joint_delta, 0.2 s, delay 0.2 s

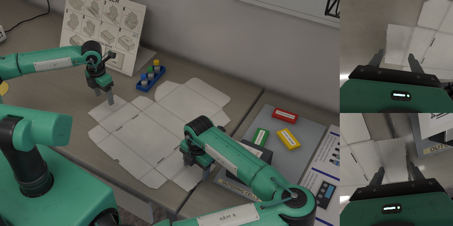R joints 95 44 -99 118 -88 79 -98, 498 -148 30, 0 8 -100, -13 -99 -8, 72. L joints 89 60 -88 105 -87 89 -143, 565 324 57, -1 -7 -100, -14 -99 7, 72. Torso joints 478. Base. Camera -192 -633 1177, 53 45 -72, 60 -80 -5

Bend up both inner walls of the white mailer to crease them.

R479500489499472481502500 L471498474495474453495500 B500500500
